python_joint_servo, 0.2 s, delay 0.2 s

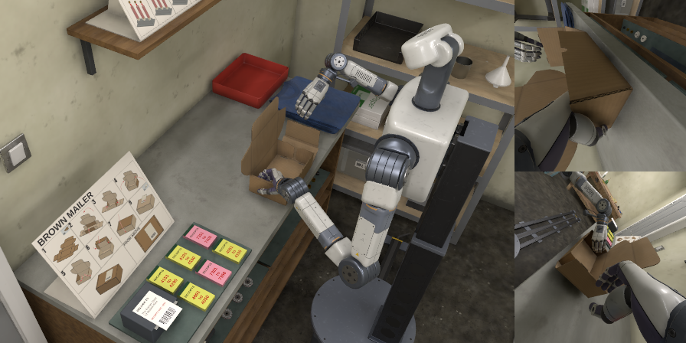R joints 18 44 -8 111 87 -84 -69, 474 -231 162, 29 14 -95, -6 99 13, 33, tips 15 23 124, 21 71 125, 4 71 125, -12 72 122, -28 74 109. L joints -7 16 -19 119 24 -51 -79, 485 110 32, 76 15 -63, -13 99 8, 6, tips 13 -37 123, 21 -58 124, 4 -59 124, -12 -59 121, -27 -58 109. Torso joints 792. Base. Camera -47 1266 1346, 31 -65 -69, -88 -48 5
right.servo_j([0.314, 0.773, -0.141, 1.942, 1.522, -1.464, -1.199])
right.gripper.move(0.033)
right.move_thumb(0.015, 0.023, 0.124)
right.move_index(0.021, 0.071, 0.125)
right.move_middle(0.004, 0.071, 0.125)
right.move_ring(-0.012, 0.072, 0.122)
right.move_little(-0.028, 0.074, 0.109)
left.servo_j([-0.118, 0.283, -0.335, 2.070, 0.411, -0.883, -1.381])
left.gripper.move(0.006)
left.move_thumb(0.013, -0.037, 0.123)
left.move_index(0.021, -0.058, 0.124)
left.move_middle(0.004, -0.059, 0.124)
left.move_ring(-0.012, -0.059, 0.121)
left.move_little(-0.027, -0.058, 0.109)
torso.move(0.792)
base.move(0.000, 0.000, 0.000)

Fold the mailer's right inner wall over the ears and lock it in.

right.servo_j([0.278, 0.674, -0.027, 1.516, 1.913, -1.608, -1.553])
right.gripper.move(0.047)
right.move_thumb(0.015, 0.016, 0.124)
right.move_index(0.021, 0.078, 0.125)
right.move_middle(0.004, 0.078, 0.125)
right.move_ring(-0.012, 0.078, 0.122)
right.move_little(-0.027, 0.080, 0.109)
left.servo_j([-0.137, 0.278, -0.341, 2.046, 0.385, -0.822, -1.401])
left.gripper.move(0.000)
left.move_thumb(0.016, -0.047, 0.120)
left.move_index(0.021, -0.053, 0.123)
left.move_middle(0.004, -0.058, 0.123)
left.move_ring(-0.012, -0.057, 0.121)
